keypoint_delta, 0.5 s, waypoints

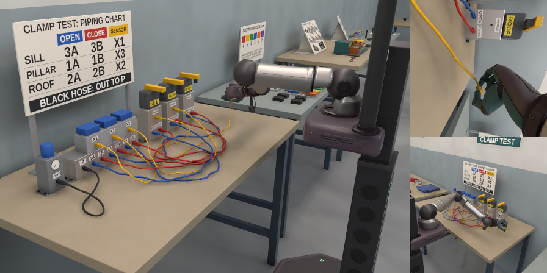R 137 591 2000, -8 58 81, -99 -15 2, 3, tips 18 34 106, 18 59 108, 7 45 62, -10 43 56, -22 42 50. Base. Camera 671, 1 37 93, 100 -2 0

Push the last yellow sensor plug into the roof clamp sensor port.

R508480488404472496417469481t501518490i503484491m500500501r500500499l501500500 B500500500
